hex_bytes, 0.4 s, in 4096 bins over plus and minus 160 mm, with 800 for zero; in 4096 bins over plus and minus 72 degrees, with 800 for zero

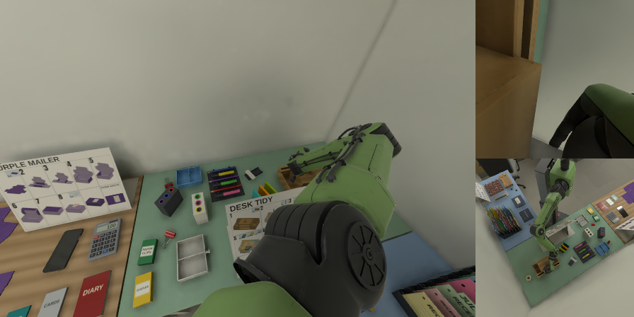R 385 596 584, 88 40 25, -30 8 95, 11, tips 15 28 125, 15 64 126, 6 44 68, -10 42 60. Base. Head -49 46. Camera 711, 0 72 70, 100 0 0

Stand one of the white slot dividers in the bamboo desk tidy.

80B8157F6800800800FFF800800800800800800800800800800800800800800800800800
